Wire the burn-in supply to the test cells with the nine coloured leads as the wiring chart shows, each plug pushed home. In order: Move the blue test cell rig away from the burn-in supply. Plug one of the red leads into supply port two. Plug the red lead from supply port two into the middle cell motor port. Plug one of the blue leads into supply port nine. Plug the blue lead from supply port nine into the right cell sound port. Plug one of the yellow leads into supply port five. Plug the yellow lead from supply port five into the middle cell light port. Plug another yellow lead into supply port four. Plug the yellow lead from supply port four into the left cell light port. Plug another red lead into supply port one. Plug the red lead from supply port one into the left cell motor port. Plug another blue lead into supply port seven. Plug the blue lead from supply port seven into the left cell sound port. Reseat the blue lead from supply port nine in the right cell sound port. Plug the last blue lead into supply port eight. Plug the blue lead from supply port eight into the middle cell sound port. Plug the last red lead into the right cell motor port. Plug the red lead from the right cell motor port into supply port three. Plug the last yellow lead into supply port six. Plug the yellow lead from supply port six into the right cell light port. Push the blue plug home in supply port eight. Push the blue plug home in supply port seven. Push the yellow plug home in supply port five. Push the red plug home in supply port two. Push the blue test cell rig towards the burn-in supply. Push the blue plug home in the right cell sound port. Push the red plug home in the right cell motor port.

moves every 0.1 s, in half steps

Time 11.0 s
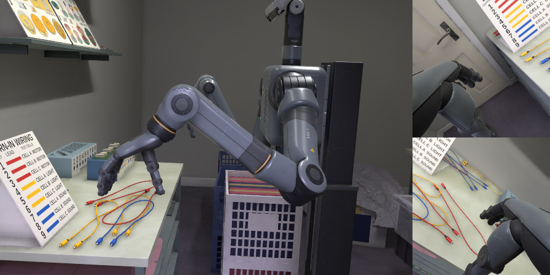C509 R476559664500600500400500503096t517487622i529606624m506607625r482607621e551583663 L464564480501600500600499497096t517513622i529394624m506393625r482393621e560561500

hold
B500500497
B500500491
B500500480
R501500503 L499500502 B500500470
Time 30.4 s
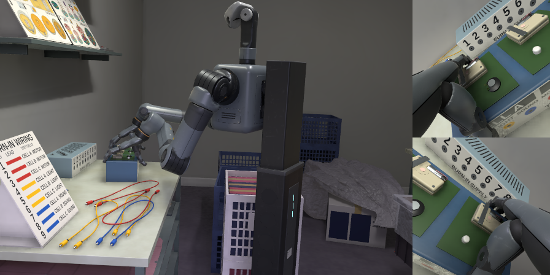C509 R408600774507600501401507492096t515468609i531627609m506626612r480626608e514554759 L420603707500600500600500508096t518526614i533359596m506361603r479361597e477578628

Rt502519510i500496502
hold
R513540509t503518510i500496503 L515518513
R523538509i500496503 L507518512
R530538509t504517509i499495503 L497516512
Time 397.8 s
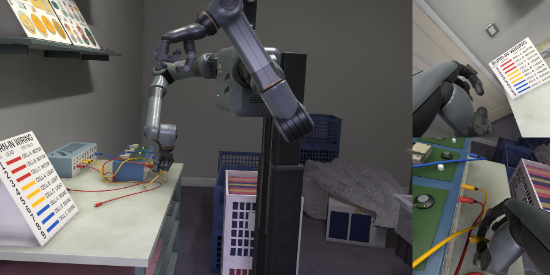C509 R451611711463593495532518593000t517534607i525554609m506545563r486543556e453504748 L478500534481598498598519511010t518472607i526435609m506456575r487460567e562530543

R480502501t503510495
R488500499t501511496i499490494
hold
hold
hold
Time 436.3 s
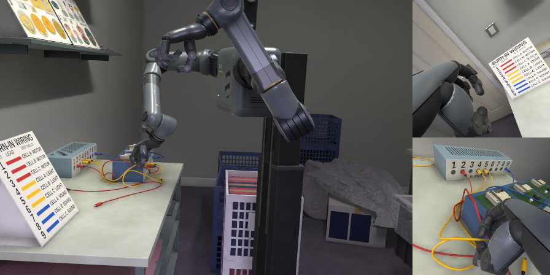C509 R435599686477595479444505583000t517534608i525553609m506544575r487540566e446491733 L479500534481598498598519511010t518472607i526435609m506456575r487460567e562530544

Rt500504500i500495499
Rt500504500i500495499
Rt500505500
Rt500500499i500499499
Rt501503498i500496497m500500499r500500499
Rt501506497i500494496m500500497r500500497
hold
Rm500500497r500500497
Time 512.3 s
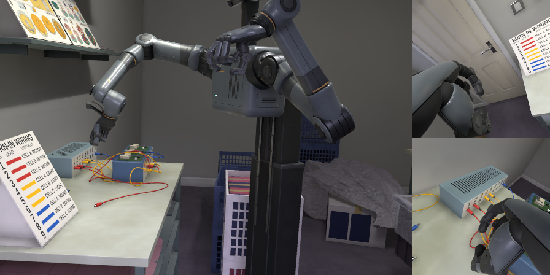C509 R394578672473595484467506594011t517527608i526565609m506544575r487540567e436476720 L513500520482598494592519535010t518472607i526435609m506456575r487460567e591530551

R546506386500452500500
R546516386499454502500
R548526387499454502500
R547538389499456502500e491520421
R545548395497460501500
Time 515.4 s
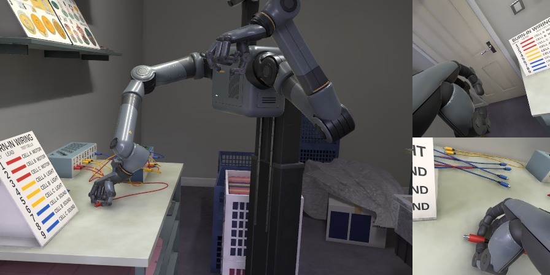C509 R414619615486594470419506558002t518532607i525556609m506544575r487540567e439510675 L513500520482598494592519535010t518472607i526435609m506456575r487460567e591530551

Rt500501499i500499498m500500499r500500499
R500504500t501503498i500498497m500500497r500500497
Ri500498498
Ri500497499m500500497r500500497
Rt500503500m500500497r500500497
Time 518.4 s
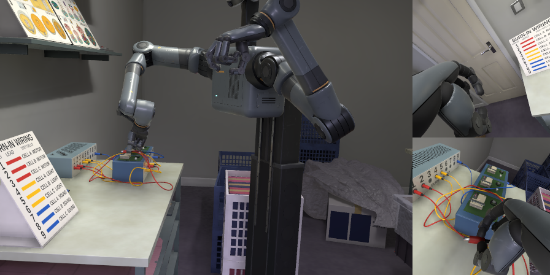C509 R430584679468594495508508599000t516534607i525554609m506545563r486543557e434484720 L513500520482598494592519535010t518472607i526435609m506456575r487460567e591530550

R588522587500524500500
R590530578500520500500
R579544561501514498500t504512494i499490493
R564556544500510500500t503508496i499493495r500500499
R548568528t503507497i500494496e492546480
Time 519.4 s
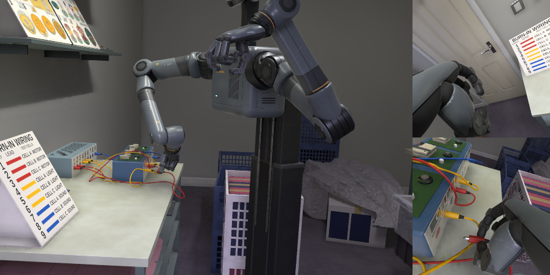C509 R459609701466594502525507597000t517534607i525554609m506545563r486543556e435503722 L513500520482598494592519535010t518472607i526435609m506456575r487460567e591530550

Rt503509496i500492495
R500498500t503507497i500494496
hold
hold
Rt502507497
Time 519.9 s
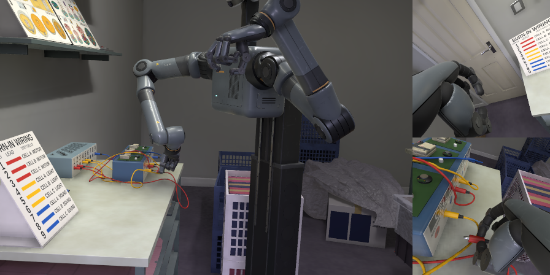C509 R459608701466594501525507597000t518534607i525555609m506545563r486543556e436503723 L513500520482598494592519535010t518472607i526435609m506456575r487460567e591530551

hold
hold
hold
R487504501499504502500t502510496i499491495r500500501
R473510504499510502500
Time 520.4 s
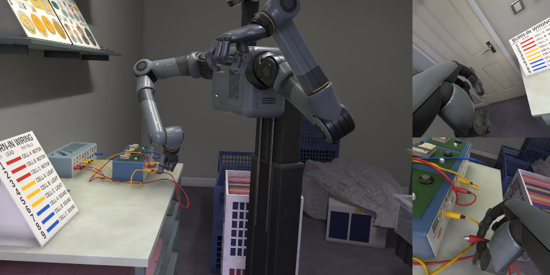C509 R457609701466594502527508596000t517534607i525554609m506545563r486543556e436503723 L513500520482598494592519535010t518472607i526435609m506456575r487460567e591530551

R468512505501512503500t503511495i499490494
R466510503501510503500
R472506502t501510495
R478502500500502500500
R488500499
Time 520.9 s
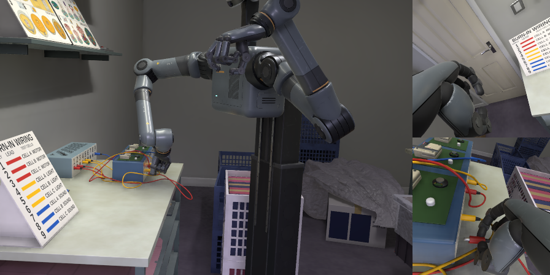C509 R450611701465593505533508594000t516534607i525554609m506545563r486543557e436502724 L513500520482598494592519535010t518472607i526435609m506456575r487460567e591530551

hold
hold
R498500499499504502500
R497500501499508504500
R494500501501510506500
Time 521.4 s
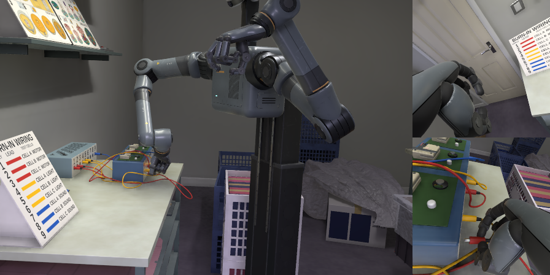C509 R449611701463593506536509593000t515534607i525554609m506545563r486543557e436502725 L513500520482598494592519535010t518472607i526435609m506456575r487460567e591530551

R490500500501512506500
R488500499
R486500500
R488500499
Rt504512495i499488493
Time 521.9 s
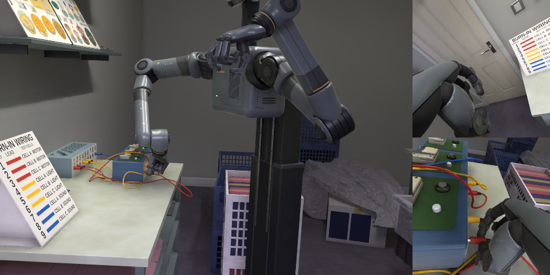C509 R447611702462592508540509591000t514535607i525554609m506545563r486543557e436503725 L513500521482598494592519535010t518472607i526435609m506456575r487460567e591530551

Rt505514493i499486491
Rt505516493i499485490
R494500498t506519490i499482487
R492498497498500492500t506521488i498480485 L500500500
R489496498497500486500
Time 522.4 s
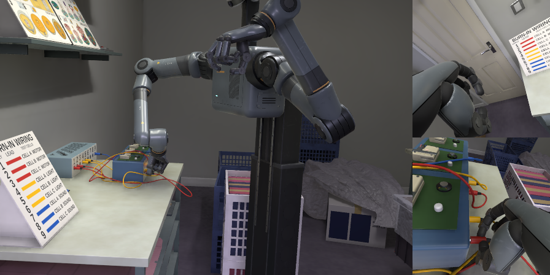C509 R447611701465594507541508591000t514536607i525554609m506545563r486543557e436502725 L513500520482598493592519535010t518472607i526435609m506456575r487460567e591530551

R488496497
R485498494499500497500t507519489
R478498493
R474498492
R476498493
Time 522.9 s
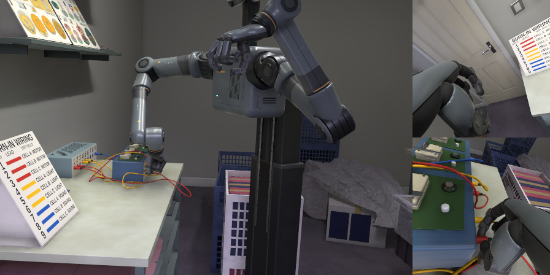C509 R445610701468595507542507591000t512538606i525555609m506545563r486543557e437501726 L514500521482598493592519535010t518472607i526435609m506456575r487460567e591531551

hold
R488500497
R500502500
R503502499500498500500t508513493i499485489m500500502r500499502
Rt505503498i500497496m500500506r500498506
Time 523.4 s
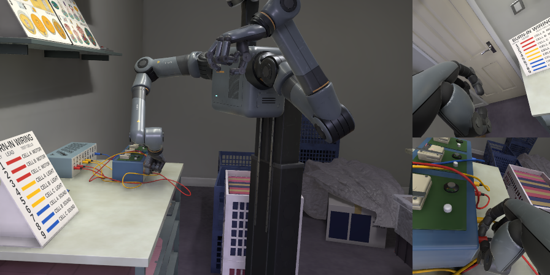C509 R445610701468594507541507591000t513537607i525555609m506545564r487542558e436501727 L513500520482598493592519535010t518472607i526435609m506456575r487460567e591530551

R500500500t504495501i501505499m500498509r500499507 L499500502
Rt504495501i501506500m500499508
Rt505495501i501506500m500500506r500499505
Rt503496501i500506501
R501502503t501498500
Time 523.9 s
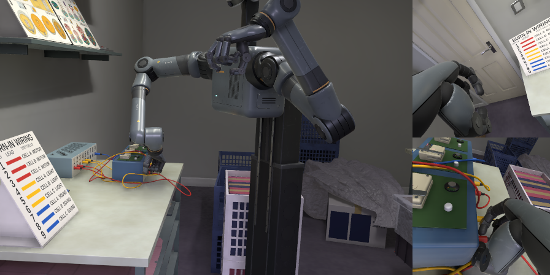C509 R445610701468594507541507591005t518531608i525560608m506544574r487540566e436501726 L513500520482598494592519535010t518472607i526435609m506456575r487460567e591530551

R501500503t499500500 L500498500
R502488504
R505476503t499498500i500506501
R519474501t500496500i501506501
R534478499i500502500
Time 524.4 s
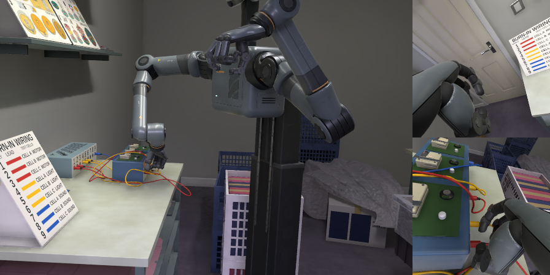C509 R448606701468594507541507591010t517529607i526567609m506544575r487540567e437498728 L513500521482598493592519535010t518472607i526435609m506456575r487460567e591530550

R550480501
R560482500e497500493
R553486500i500499500 L502500501
R540490498i500499500
R522494500 L500500500
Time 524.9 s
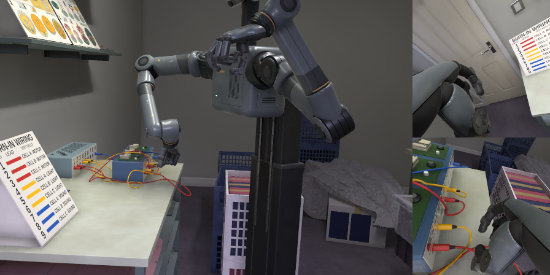C509 R461601701468594507541507591011t517527607i526565609m506544575r487540567e437499727 L513500521482598494592519535010t518472607i526435609m506456575r487460567e591530551

hold
hold
L500500500
R498496499
R493472495500498500500
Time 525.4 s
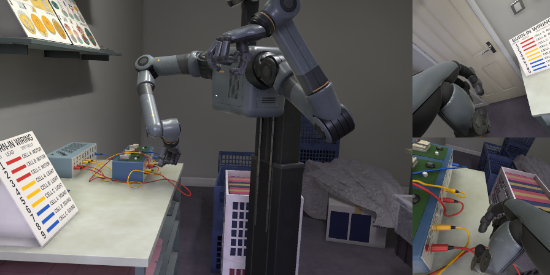C509 R460600701468594507541507591011t517527607i526565609m506544575r487540567e437498727 L513500520482598493592519535010t518472607i526435609m506456575r487460567e591530551

R483442493500494500500
R458424481500486500500
R430420467500478500500
R410430455500470500500
R395446448501466498500
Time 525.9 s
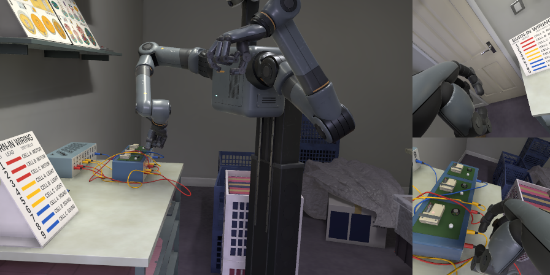C509 R444582693468595500522508597011t517527607i526565609m506544575r487540567e438484732 L513500521482598493592519535010t518472607i526435609m506456575r487460567e591530551

R389464443503464499500 L497500501
R386476439502464501500e490478469
R388490438502462501500e487484462
R390500437499462502500e487496462
R389510436499462502500e487504459
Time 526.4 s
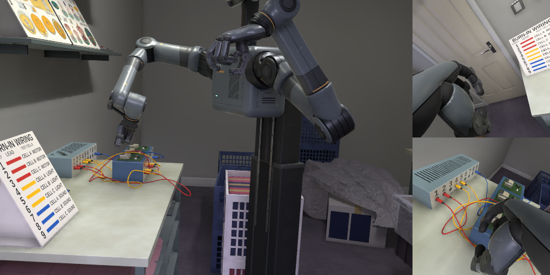C509 R413578675470595489487507599011t517527607i526565609m506544575r487540567e436480724 L513500521482598493592519535010t518472607i526435609m506456575r487460567e591530551

R391520436500462500500
R394534435500462500500 L500500500
R399548436499464502500
R408564440499466502500
R420578447499468502500
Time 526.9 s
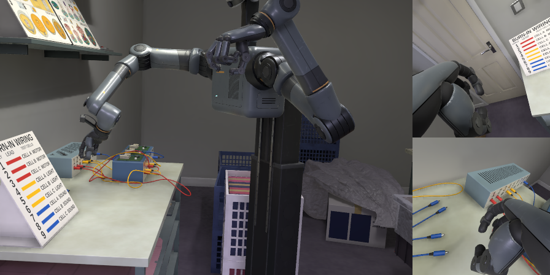C509 R386591658475595481455507589011t517527607i526565609m506544575r487540567e432488709 L513500520482598493592519535010t518472607i526435609m506456575r487460567e591530550

R434594458499474502500
R454602468499482502500
R474590482499490502500
R491566492499494502500
R499536497
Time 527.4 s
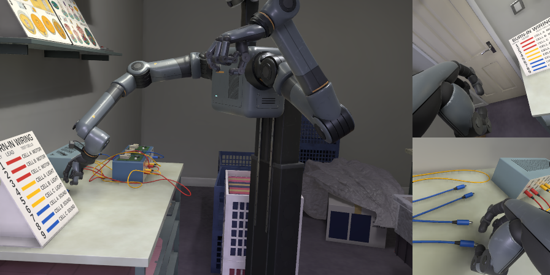C509 R376613651478595478444506583011t517527607i526565609m506544575r487540567e433506696 L513500520482598493592519535010t518472607i526435609m506456575r487460567e591530550

hold
hold
hold
R492508494497494501500
R485514487497486501500
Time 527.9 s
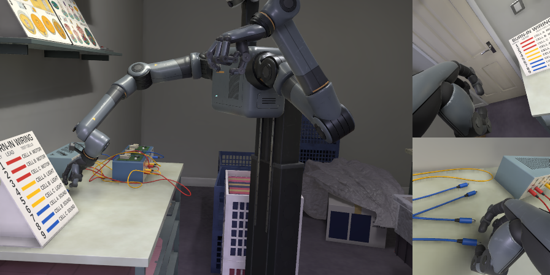C509 R375614650478594476442507581011t517527607i526565609m506544575r487540567e433507696 L513500521482598494592519535010t518472607i526435609m506456575r487460567e591530550

R483518486500484500500
R485520487500484500500
R491522492
R497518498
R500510500
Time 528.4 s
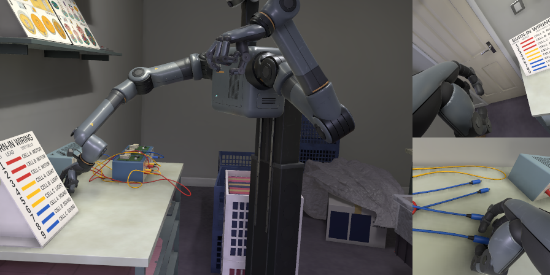C509 R373619648480594474435507575011t517527607i526565609m506544575r487540567e435512693 L513500521482598494592519535010t518472607i526435609m506456575r487460567e591530550

hold
hold
R500500500
hold
Rt500503500i500497500
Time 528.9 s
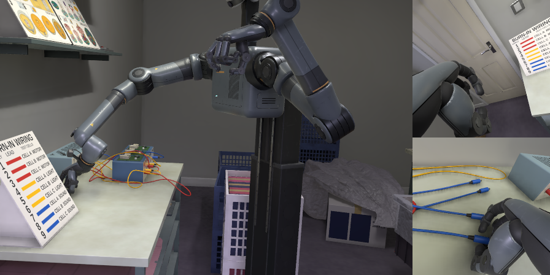C509 R373619648480594474435507576011t517527607i526565609m506544575r487540567e435512693 L513500521482598494592519535010t518472607i526435609m506456575r487460567e591530550

Rt500505500i500495500
hold
Ri500495500
Ri500495500
Rt500501500i500495500
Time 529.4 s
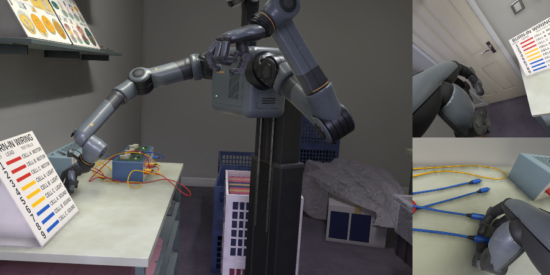C509 R373619648480594474435507576002t518532608i525558609m506544575r487540567e435512693 L513500521482598494592519535010t518472607i526435609m506456575r487460567e591530550

Rt500502500i500495500
Rt500499500i500499500
Rt500502499i500498498r500500499
Rt501505498i500496497m500500497r500500497
Rt501507497i500494496
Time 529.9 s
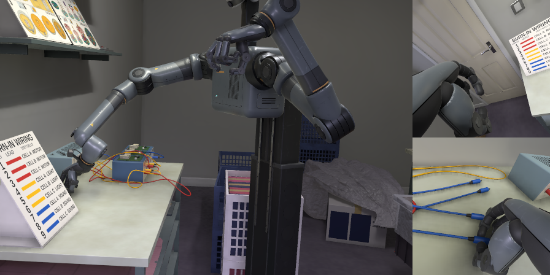C509 R373619648480594474435507576000t517533607i525555608m506544573r487540565e435512693 L513500521482598494592519535010t518472607i526435609m506456575r487460567e591531550

Rm500500497r500500497
Rt501507497i500494497m500500497r500500497
Rm500500497r500500497
Rm500500497r500500497
Rt501503499i500496499m500500497r500500497
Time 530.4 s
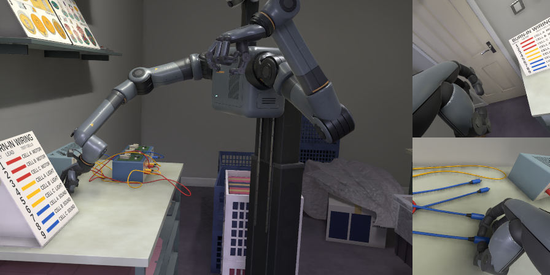C509 R373619648480594474435507576000t517534607i525555608m506544569r487540560e435512693 L513500521482598494592519535010t518472607i526435609m506456575r487460567e591530550

R500494500t501502499i500497499m500500497r500501498
R500488500
R500484500r500502500
R500484500
R500490500
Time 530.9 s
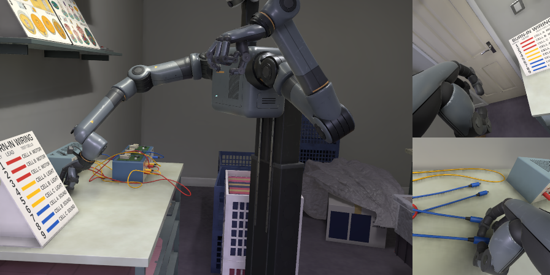C509 R373616648480594474435507576000t517533607i525555609m506544566r487542559e434510694 L513500521482598494592519535010t518472607i526435609m506456575r487460567e591530550

hold
Rt501504499i499496499
Ri500496498
R503498502500498500500t502505499r500500499
R524496511m500500499
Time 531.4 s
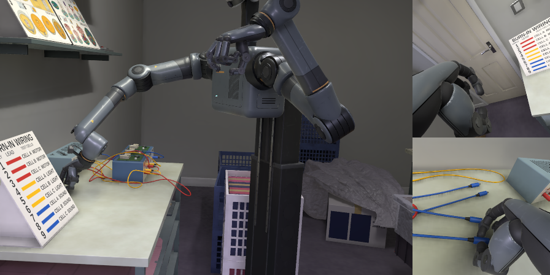C509 R373616648480594474434507575000t517533608i525555609m506544566r487542559e434509695 L513500520482598494592519535010t518472607i526435609m506456575r487460567e591530550

R545492519500496500500i500496498
R562490523500496500500t501505498r500500499
R571490524500496500500t501506497i500495497m500501499
R576496513500494500500i499494497r500501499
R577498497500494500500t501507497m500501499r500501499
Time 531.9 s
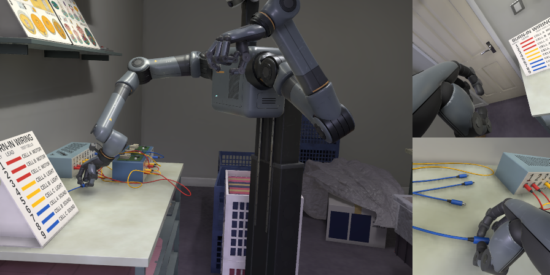C509 R392614653481594472431507572000t517534608i525555609m506545565r486543557e432502703 L513500521482598494592519535010t518472607i526435609m506456575r487460567e591531550

R577500483500496500500i500493496m500500499
R576504474500496500500e500500478
R573508468500496500500t502507497
R573510465501494498500t502505497i500495497
R570516461501494498500t502503498i500497498
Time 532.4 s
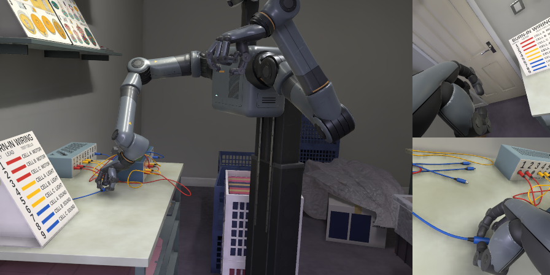C509 R412615646483594472428507569000t517533608i525555609m506545564r486543557e432502698 L513500521482598494592519535010t518472607i526435609m506456575r487460567e591530551

R563520458500496500500m500500501r500499501
R553522461500496500500m500500502r500499502
R540518469t501503499i500498499r500499501
R524510483t500501500i500499500m500500499r500501500
Rt500499500i500501500r500501499
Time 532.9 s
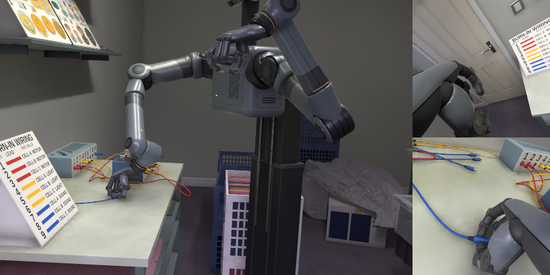C509 R423619638483594472426507567001t518533607i525555609m506545565r486543558e434508690 L513500520482598494592519535010t518472607i526435609m506456575r487460567e591530551

Ri500501500r500501499
Rt500498500i500502500
Rt499497500i500502500
Rt500493501i501507500m500500502r500499501
Rt499491502i501510500m500499506r500498504
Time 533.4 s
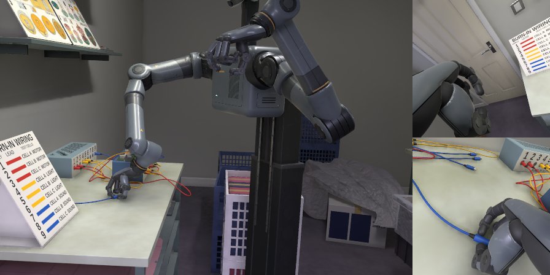C509 R423619638483594472426507567010t518527607i525562609m506544566r487542558e435508690 L513500520482598494592519535010t518472607i526435609m506456575r487460567e591530551

Rt499491502i501510500m500500506r500497507
Rt499494501m500500506r500498507
R500498500t499499500i500501500m500500507r500499506
R500482500t500501500i500497500m500499505r500500503
R498464499t501505499i500494499m500500501r500501500
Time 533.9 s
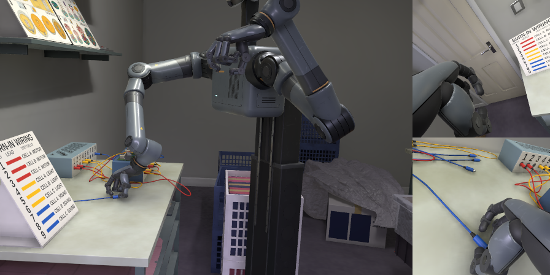C509 R423617638484594472426507567014t517524608i526566609m506544575r487540566e434507690 L513500520482598494592519535010t518472607i526435609m506456575r487460567e591530551

R500452500t501507498i499493497m500500497r500500497
R502448501t500501500i500500501m500500501r500500501
R500452500t500499500i500501500m500500502r500500501
R498462499t499499501i500504502r500500502
R498478499
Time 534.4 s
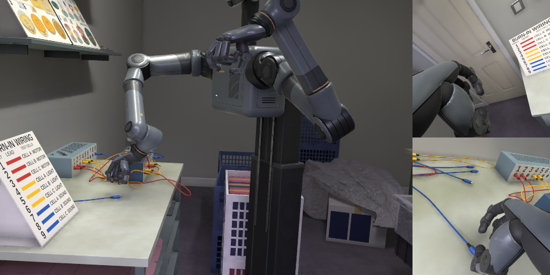C509 R423605638483594471426507567011t517527607i526564609m506544575r487540566e432498693 L513500521482598494592519535010t518472607i526435609m506456575r487460567e591530551

hold
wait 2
R502500501
R501484503500504500500
R497456508500510500500
R494436515500522500500
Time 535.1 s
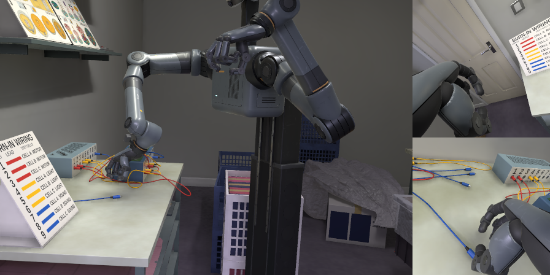C509 R423600639482594472429507570011t517528608i526565609m506544575r487540566e432495695 L513500520482598494592519535010t518472607i526435609m506456575r487460567e591530551

R490432525500540500500
R489440531500550500500
R490452529498554499500
R492464529498554499500
R497472529500554500500
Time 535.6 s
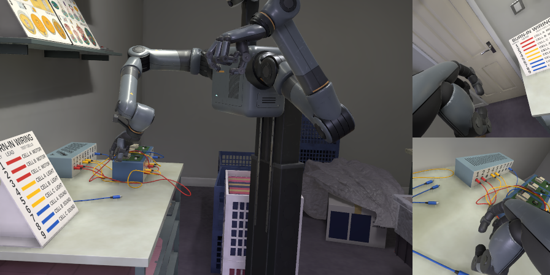C509 R420585646472594482465508594011t517528607i526565609m506544575r487540566e432490700 L513500521482598494592519535010t518472607i526435609m506456575r487460567e591530551

R501476527500554500500
R503480524500554500500e500504500
R505484521500554500500e499504497
R506486516500554500500
R507490515500552500500
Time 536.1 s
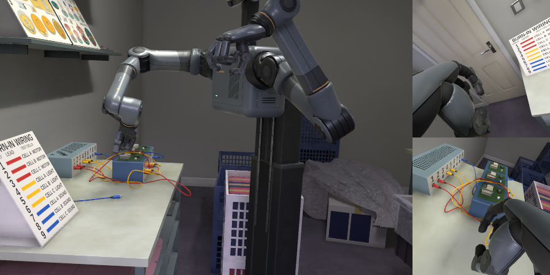C509 R421580653467594498516508598011t517528607i526565609m506544575r487540566e432491701 L513500520482598494592519535010t518472607i526435609m506456575r487460567e591530551

R510492514500552500500
R510492510500552500500
R510494507500554500500
R511496502498554499500
R512498501498552499500
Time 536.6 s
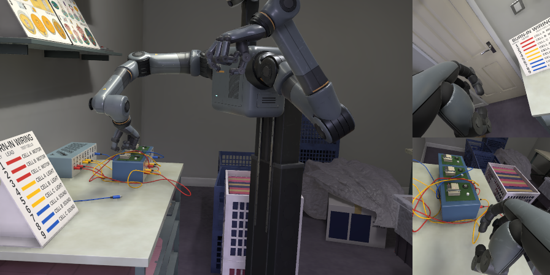C509 R423578656470594515562507578011t517528607i526565609m506544575r487540566e432496703 L513500521482598494592519535010t518472607i526435609m506456575r487460567e591530551

R511498498500552500500
R511502495500554500500
R508502491500552500500
R508504488500552500500
R507506486498554499500
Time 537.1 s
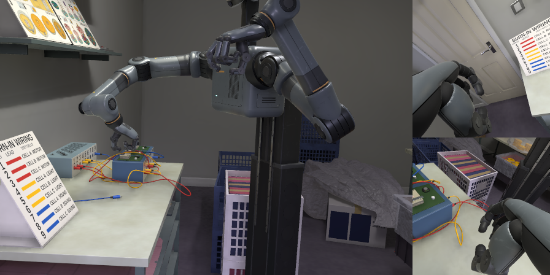C509 R426578654481594528592507538011t517528607i526565609m506544575r487540566e432500704 L513500521482598494592519535010t518472607i526435609m506456575r487460567e591530551

R507508483498554499500
R504508481499552502500
R500510478499552502500
R497512476497554501500
R495514475498554499500
